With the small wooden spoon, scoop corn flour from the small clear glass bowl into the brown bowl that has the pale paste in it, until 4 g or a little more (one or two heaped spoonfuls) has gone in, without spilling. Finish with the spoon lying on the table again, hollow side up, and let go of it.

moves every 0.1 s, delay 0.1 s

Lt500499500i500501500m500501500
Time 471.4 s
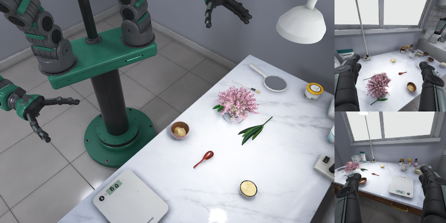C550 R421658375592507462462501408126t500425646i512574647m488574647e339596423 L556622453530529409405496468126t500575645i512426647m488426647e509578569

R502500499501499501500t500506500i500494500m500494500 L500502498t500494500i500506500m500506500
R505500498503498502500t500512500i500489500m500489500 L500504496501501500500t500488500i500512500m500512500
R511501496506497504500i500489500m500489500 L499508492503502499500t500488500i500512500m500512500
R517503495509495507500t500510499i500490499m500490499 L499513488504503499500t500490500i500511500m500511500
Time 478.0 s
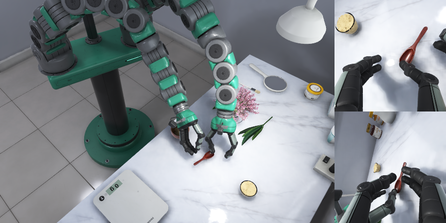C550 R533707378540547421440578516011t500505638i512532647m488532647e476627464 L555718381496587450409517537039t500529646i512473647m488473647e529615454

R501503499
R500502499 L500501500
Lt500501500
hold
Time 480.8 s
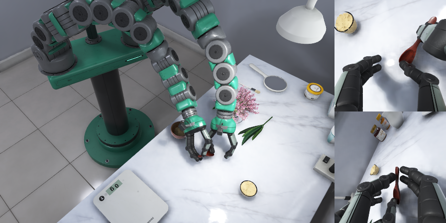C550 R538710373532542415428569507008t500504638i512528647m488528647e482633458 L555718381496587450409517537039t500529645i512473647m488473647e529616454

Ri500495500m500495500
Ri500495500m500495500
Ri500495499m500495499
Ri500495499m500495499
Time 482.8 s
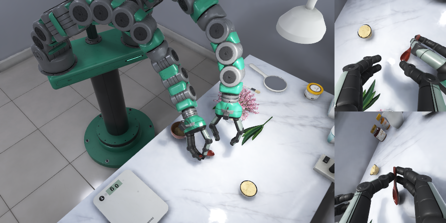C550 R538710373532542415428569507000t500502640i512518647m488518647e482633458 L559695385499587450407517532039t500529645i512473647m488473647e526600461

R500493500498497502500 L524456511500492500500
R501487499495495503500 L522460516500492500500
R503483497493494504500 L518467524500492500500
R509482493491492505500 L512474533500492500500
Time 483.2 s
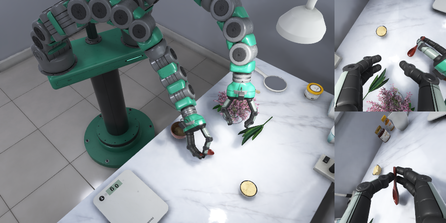C550 R539704373536538415425566498000t500502640i512518647m488518647e481631459 L568678392505587450404517520039t500529645i512473647m488473647e526590469

R514484486490491506500 L506479540500493500500e486476525
R520488480488489507500 L502483545500494500500e484477527
R524491475487488507500 L500486550501494500500
R526492473487488507500 L499486550501495501500
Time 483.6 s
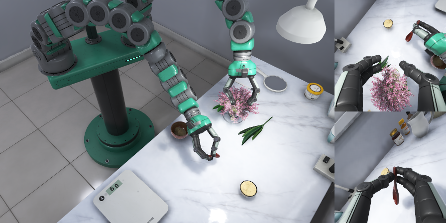C550 R545699366544529415421558479000t500502640i512518647m488518647e480633455 L570671408510586450402518512039t500529645i512473647m488473647e521582477

R528491473487488507500 L499487551501495501500
R528493473487487507500 L499488551501494500500
R529493472487487507500 L499487551501494500500
R528492472487487507500 L500488551501494500500
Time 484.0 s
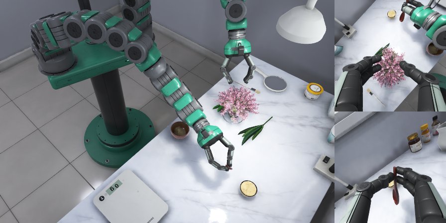C550 R558695355555519419421543456000t500502640i512518647m488518647e479641441 L569665430514586451402517503039t500529645i512473647m488473647e516573492

R528493472487487507500 L501487550501495500500
R525493474488488507500 L500488546501495500500
R522493477489490506500 L500491540501495501500
R516494482492492504500 L500492529e490493514
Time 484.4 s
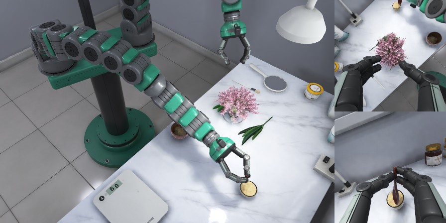C550 R569692344566512426426526438000t500501640i512518647m488518647e476650425 L569660451517586452402517495039t500529645i512473647m488473647e511566507

R511499489495494503500 L500496519501498500500e492496506
R505498495 L501499510e496498502
R501499498 Le499499500
hold
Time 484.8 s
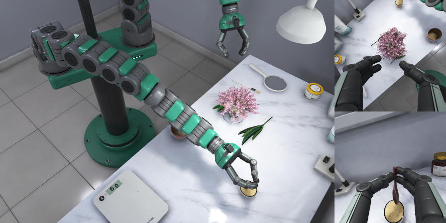C550 R573690340570509429429519432000t500502640i512518647m488518647e475656417 L569659458519586453402517493039t500529645i512473647m488473647e508564512

L500500500
R500501500
R500503500499501500500
R500506501499502499500
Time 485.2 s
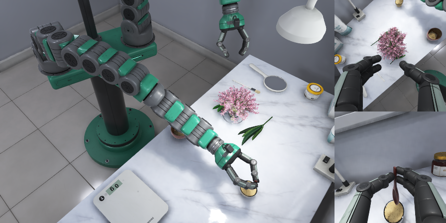C550 R573690339570509430429519432000t500502640i512518647m488518647e475656417 L569659458519586453402517493039t500529645i512473647m488473647e508564512

R500511501499505499500
R499515501499507499500
R499517502500506499500
R499517501501504499500
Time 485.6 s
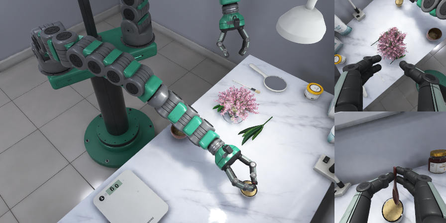C550 R573695340565507425425519437000t500502640i512518647m488518647e478660420 L569659458519586453402517493039t500529645i512473647m488473647e508564512

R499514499503502498500
R500512498504501498500 L500500500
R500509498507501497500
R499506498509502495500
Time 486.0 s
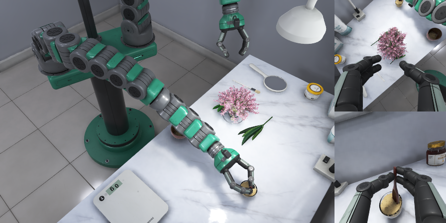C550 R573702339563509423424524440000t500501640i512518647m488518647e480665420 L569659458519586453402517493039t500529645i512473647m488473647e508564512

R499504497512502494500
R499504496514502494500
R498504495514502493500
R496503494514503492500
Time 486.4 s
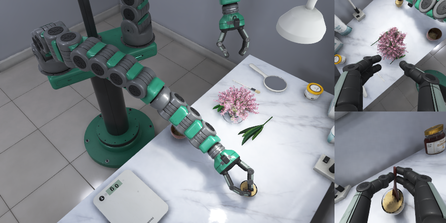C550 R572704338562518424425541448000t500501640i512518647m488518647e480663420 L569659458519586453402517493039t500529645i512473647m488473647e508564512

R497504495515503492500
R497504495515503493500
R495505494514504493500
R495505496513504492500
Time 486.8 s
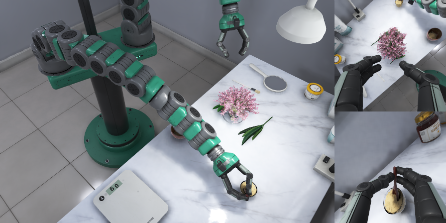C550 R570705335561527426429559462000t500501640i512518647m488518647e480659418 L569659458519586453402517493039t500529645i512473647m488473647e508564512

R495505496513505492500
R495504496513505492500
R495503496513505492500
R494504496513505492500
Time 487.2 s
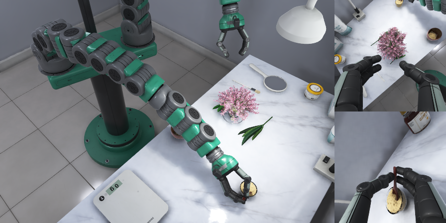C550 R568708333560534427435573480000t500501640i512518647m488518647e480657417 L569659458519586453402517493039t500529645i512473647m488473647e508564512

R495503498513506491500
R494503498512506491500
R494503498512506491500
R494503498512506491500
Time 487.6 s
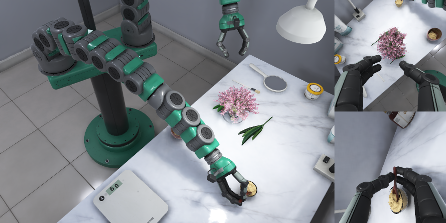C550 R566709332559539429444583500000t500501640i512518647m488518647e480655417 L569659458519586453402517493039t500529645i512473647m488473647e508564512

R494503499511507491500
R494503499511507491500
R494503500511507490500
R494503501511507489500
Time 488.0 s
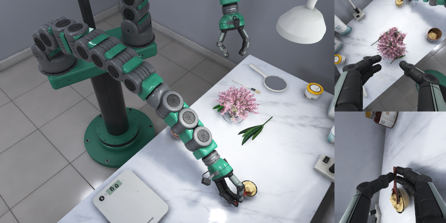C550 R563711331557543430457588519000t500501640i512518647m488518647e480653416 L569659458519586453402517493039t500529645i512473647m488473647e508564512

R495502502511508488500e498496500
R494500501511508488500e497495501
R496495503510507489500e498491503
R496490503508506490500e498489504
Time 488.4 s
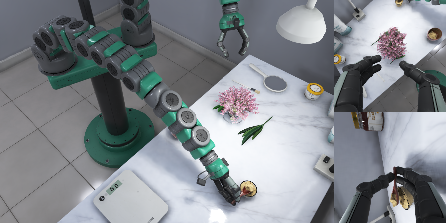C550 R562711332557544431476589538000t500501640i512518647m488518647e479651416 L569659458519586453402517493039t500529645i512473647m488473647e508564512

R497488501505505493500
R499491502503503497500
R498495500
R500498501501500499500
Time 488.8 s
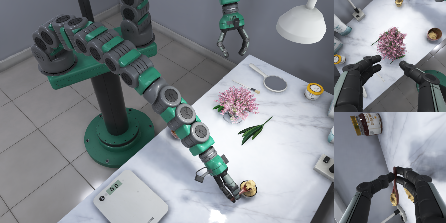C550 R561707333557544431486588545000t500501640i512518647m488518647e478646417 L569659458519586453402517493039t500529645i512473647m488473647e508564512

R500499500
R500499500500500500500
hold
hold
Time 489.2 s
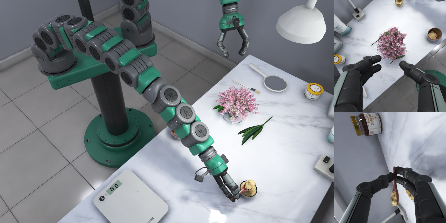C550 R560706333557544431486588545000t500501640i512518647m488518647e478646417 L569659458519586453402517493039t500529645i512473647m488473647e508564512

hold
hold
R497499503
R493498508500501500500
R488496515500502500500
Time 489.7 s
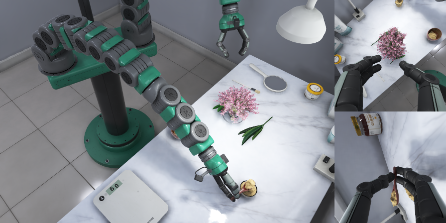C550 R560706333557544431486588545000t500501640i512518647m488518647e478646418 L569659458519586453402517493039t500529645i512473647m488473647e508564512

R482495520500504500500e492484520
R476496527500505500500e487479520
R473497531500505501500
R473497533501506501500
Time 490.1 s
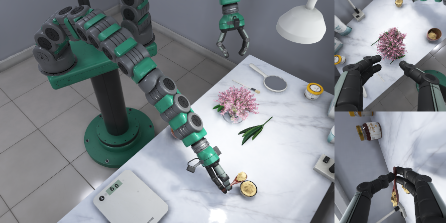C550 R553704341554544428489588546000t500501640i512518647m488518647e474640426 L569659457518586453402517493039t500529645i512473647m488473647e508564512

R473499533501506501500
R473500532500507501500
R472501531500507501500
R472500532500507501500
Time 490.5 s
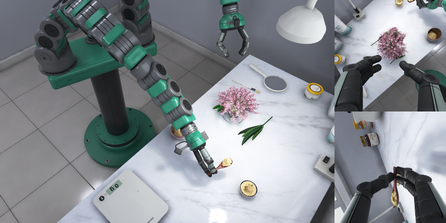C550 R541704355548545425492588547000t500501640i512518647m488518647e466631432 L569659458518586453402517493039t500529645i512473647m488473647e508564512

R471500532500507501500
R471501532500507501500
R472501531500507501500
R473500532500507501500
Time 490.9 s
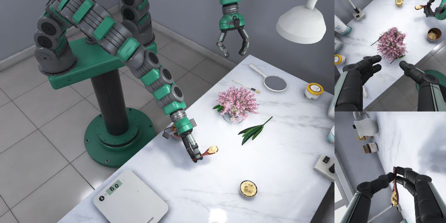C550 R529704369541544421496588547000t500501640i512518647m488518647e459626436 L569659458518586453402517493039t500529645i512473647m488473647e508564512

R472501532500507501500
R472500531500507501500
R472501532500507502500e493494513
R471501531500507502500e495496513
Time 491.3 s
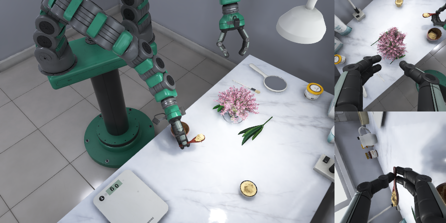C550 R518703383535544417500588547000t500501640i512518647m488518647e453624440 L569659458518586453402517493039t500529645i512473647m488473647e508564512

R472501530500507501500e494498513
R475500526500507501500
R479501524500506501500
R484500517499505501500e500500509
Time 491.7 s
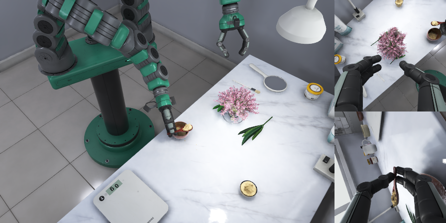C550 R507704396527545415504588548000t500501640i512518647m488518647e450623445 L569659458518586453402517493039t500529645i512473647m488473647e508564512

R488501510e503497508
R494501504500502501500
R497501501
hold
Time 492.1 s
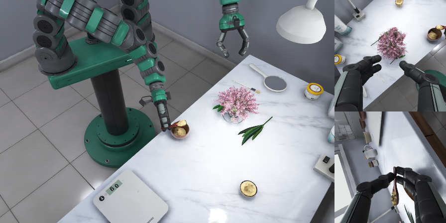C550 R502704401523545414505588547000t500501640i512518647m488518647e450622448 L569659458518586453402517493039t500529645i512473647m488473647e508564512

hold
hold
hold
R500500499499499502500
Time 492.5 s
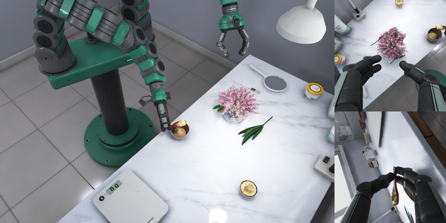C550 R502704401523545414505588547000t500501640i512518647m488518647e450622448 L569659458519586453402517493039t500529645i512473647m488473647e508564512

R500499499499498504500
R501499498498496508500
R501499496497495511500
R501499495497493513500
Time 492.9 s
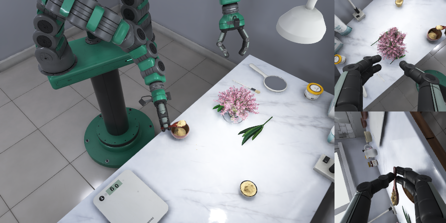C550 R502704401523545414498589546000t500501640i512518647m488518647e451621448 L569659458519586453402517493039t500529645i512473647m488473647e508564512

R502498495496492515500
R503499496496492516500
R504500497496492516500
R505500496495491516500
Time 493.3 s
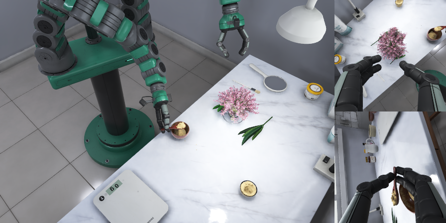C550 R503703399522545413474588539000t500501640i512518647m488518647e454619450 L569659458519586453402517493039t500529645i512473647m488473647e508564512

R505500496495492516500e513496510
R505501497495493515500e513497511
R506500498495492514500e512499510
R506500498495492513500
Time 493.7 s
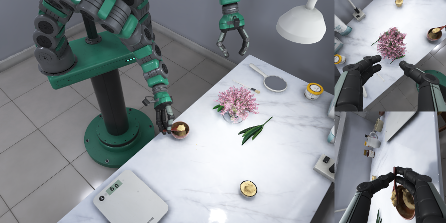C550 R505704397522544413450582528000t500501640i512518647m488518647e459618454 L569659458519586453402517493039t500529645i512473647m488473647e508564512

R505501498495493513500
R506500499495494513500
R505499500495495512500
R506498501495495512500
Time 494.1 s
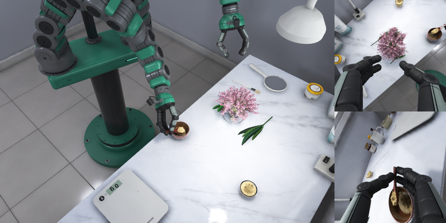C550 R508704396523542412433572516000t500501640i512518647m488518647e464618458 L569659458519586453402517493039t500529645i512473647m488473647e508564512

R506498501495495511500
R506497501495494511500
R506497501495495511500
R506497501495496510500
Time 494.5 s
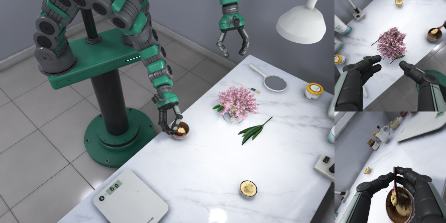C550 R510702397523538411419559504000t500501640i512518647m488518647e468618463 L569659458519586453402517493039t500529645i512473647m488473647e508564512

R506497502495496509500
R506497502495496509500
R506497501495496510500
R506496501495496510500
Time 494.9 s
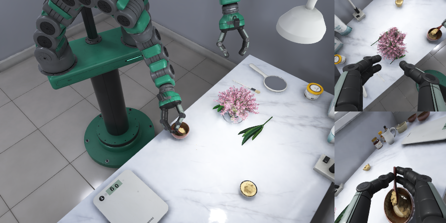C550 R513701397523535409413548496000t500501640i512518647m488518647e470619466 L569659458519586453402517493039t500529645i512473647m488473647e508564512

R506496502495496510500
R506497503495496510500
R506497502495496511500
R506497502494496511500
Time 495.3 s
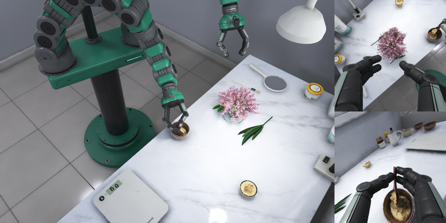C550 R515700398523532408407534488000t500501640i512518647m488518647e473620469 L569659458519586453402517493039t500529645i512473647m488473647e508564512

R507497503493496511500
R507497504493496512500
R507496504493496513500
R507496504493496513500
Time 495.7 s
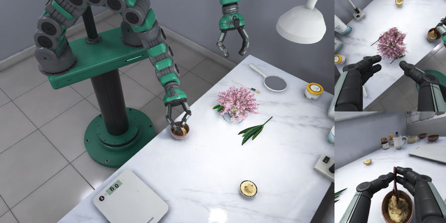C550 R518698399524527407403516480000t500501640i512518647m488518647e476622473 L569659458519586453402517493039t500529645i512473647m488473647e508564512

R506498503494497511500
R504499502496498508500
R502499502497498505500
R501500501498499503500
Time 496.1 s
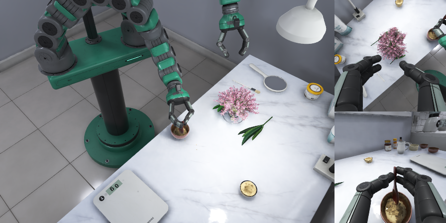C550 R521697401524523406403499475000t500501640i512518647m488518647e478624477 L569659458519586453402517493039t500529645i512473647m488473647e508564512

hold
R500500500
hold
hold
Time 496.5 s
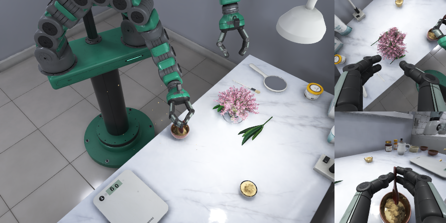C550 R521697401524522406404495474000t500501640i512518647m488518647e479624478 L569659458519586453402517493039t500529645i512473647m488473647e508564512

hold
hold
hold
hold
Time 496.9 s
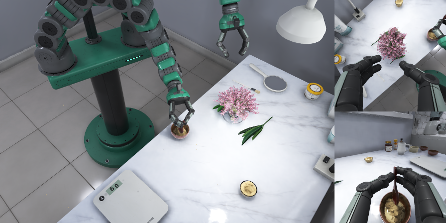C550 R521697401524522406404496474000t500501640i512518647m488518647e479624478 L569659458519586453402517493039t500529645i512473647m488473647e508564512

hold
hold
hold
hold
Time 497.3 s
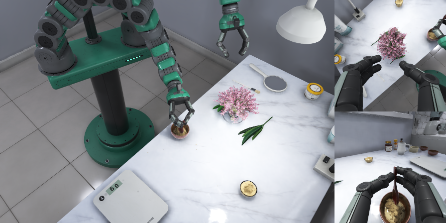C550 R521697401524522406404496474000t500501640i512518647m488518647e479624478 L569659458519586453402517493039t500529645i512473647m488473647e508564512

hold
hold
hold
hold
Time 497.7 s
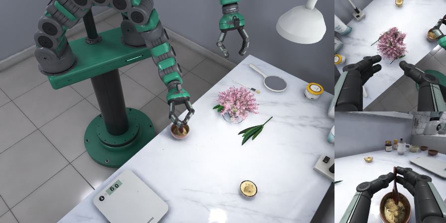C550 R521697401524522406404496474000t500501640i512518647m488518647e479624478 L569659458519586453402517493039t500529645i512473647m488473647e508564512

hold
hold
hold
hold
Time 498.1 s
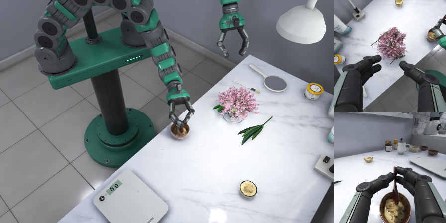C550 R521697401524522406404496474000t500501640i512518647m488518647e479624478 L569659458519586453402517493039t500529645i512473647m488473647e508564512

hold
hold
hold
hold
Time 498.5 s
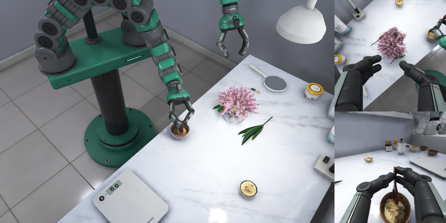C550 R521697401524522406404496474000t500501640i512518647m488518647e479624478 L569659458519586453402517493039t500529645i512473647m488473647e508564512

hold
hold
hold
hold
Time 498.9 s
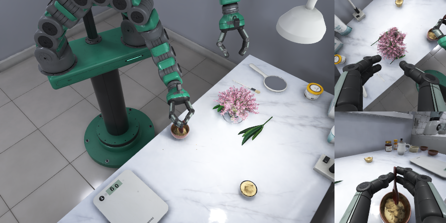C550 R521697401524522406404496474000t500501640i512518647m488518647e479624478 L569659458519586453402517493039t500529645i512473647m488473647e508564512

hold
hold
hold
hold
